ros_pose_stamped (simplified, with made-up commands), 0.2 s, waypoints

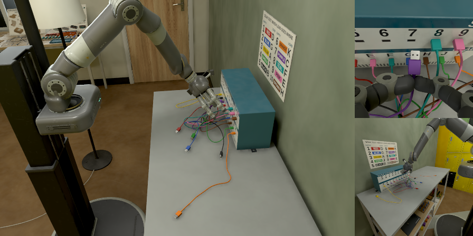R 714 186 166, 66 -13 -74, -11 -99 7, 0, tips 0 -11 159, 30 94 176, 0 9 162, -30 95 176. Base. Camera 510 -1015 893, 0 83 -55, 100 -4 -5
pose: {position: {x: 0.7136, y: 0.1860, z: 0.1657}, orientation: {x: 0.932, y: -0.041, z: 0.355, w: 0.053}}
gripper: {position: 0.0000}
thumb: {thumb_x: 0.0000, thumb_y: -0.0108, thumb_z: 0.1590}
index: {index_x: 0.0303, index_y: 0.0942, index_z: 0.1763}
middle: {middle_x: 0.0000, middle_y: 0.0089, middle_z: 0.1616}
ring: {ring_x: -0.0303, ring_y: 0.0948, ring_z: 0.1762}
base: {forward: 0.0000, left: 0.0000, turn_left: 0.000}

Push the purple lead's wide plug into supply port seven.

pose: {position: {x: 0.7222, y: 0.1871, z: 0.1566}, orientation: {x: 0.932, y: -0.039, z: 0.357, w: 0.052}}
thumb: {thumb_x: 0.0000, thumb_y: 0.0051, thumb_z: 0.1478}
index: {index_x: 0.0303, index_y: 0.0949, index_z: 0.1757}
middle: {middle_x: 0.0000, middle_y: -0.0171, middle_z: 0.1425}
ring: {ring_x: -0.0303, ring_y: 0.0949, ring_z: 0.1762}
base: {forward: 0.0000, left: 0.0001, turn_left: 0.000}
